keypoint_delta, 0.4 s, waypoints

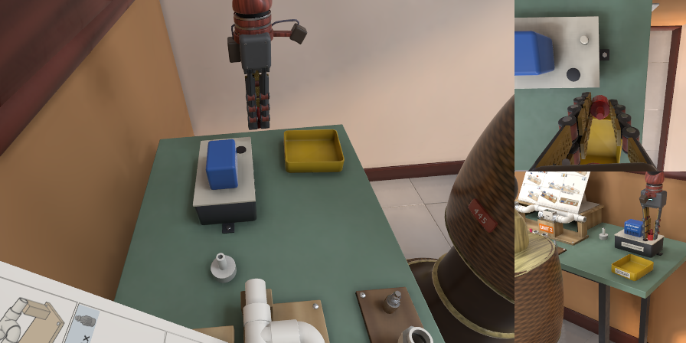R -18 353 533, -1 100 0, -9 0 100, 25. Camera 474, -4 70 71, 100 5 0

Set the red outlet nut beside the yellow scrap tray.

R516566505500499525505500475
